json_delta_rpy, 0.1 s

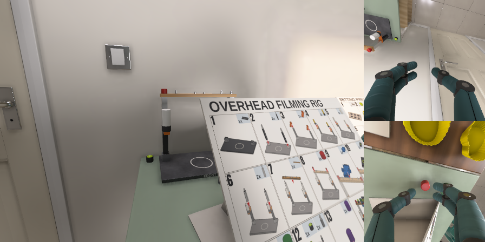R 16 -626 45, -4 9 -100, -95 29 7, 34, tips 0 -26 146, 12 25 146, -12 25 147. L 575 -1 533, 38 -18 -91, 42 91 0, 28, tips 0 23 145, 12 -22 147, -12 -22 147. Base. Head -46 11. Camera 170 -66 268, 69 -71 -18, -72 -70 0

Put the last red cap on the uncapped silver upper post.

{}
